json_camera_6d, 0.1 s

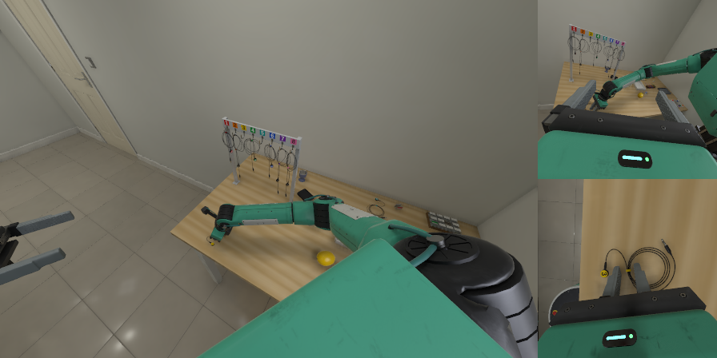R -241 261 836, -39 58 72, 25 -68 69, 24. L -403 107 345, 79 -30 53, 61 41 -68, 110. Base. Head -29 44. Camera 782, 0 -72 -69
{"right": {"position": [-0.241, 0.261, 0.836], "rotation": [-0.887, -0.445, -0.126, 0.246, -0.684, 0.686], "gripper": 0.024}, "left": {"position": [-0.403, 0.107, 0.345], "rotation": [0.012, -0.862, -0.506, 0.608, 0.408, -0.681], "gripper": 0.110}, "base": [0.000, 0.000, 0.000], "head": [-0.502, 0.762]}

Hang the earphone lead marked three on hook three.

{"right": {"position": [-0.241, 0.264, 0.839], "rotation": [-0.889, -0.442, -0.122, 0.247, -0.686, 0.684], "gripper": 0.024}, "left": {"position": [-0.403, 0.106, 0.346], "rotation": [0.012, -0.864, -0.504, 0.608, 0.406, -0.682], "gripper": 0.110}, "base": [0.000, 0.000, 0.000], "head": [-0.502, 0.762]}
